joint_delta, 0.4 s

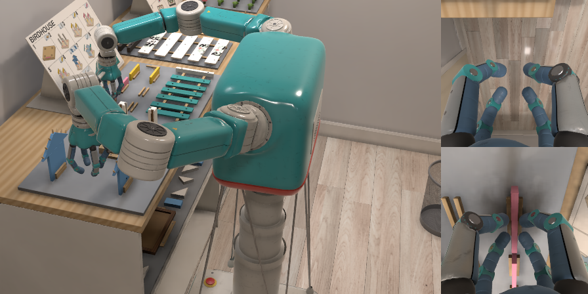R joints 85 38 -84 57 96 -78 79, 602 -232 47, 0 0 -100, 71 -70 0, 21, tips 0 -18 122, 17 0 121, 0 16 122, -16 0 122. L joints 100 93 -86 119 -70 87 -90, 380 366 215, 0 0 -100, -71 -70 0, 32, tips 0 23 123, 22 0 123, 0 -22 123, -23 0 123. Torso joints 392. Base. Camera -193 1414 1083, 19 -80 -57, -97 -26 4

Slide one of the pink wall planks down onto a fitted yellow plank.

R492495500496495507499505t500498502i503500502m500503502r497500502 L499500500501499499500501t500500500i500500500m500500500r500500500 B500500500
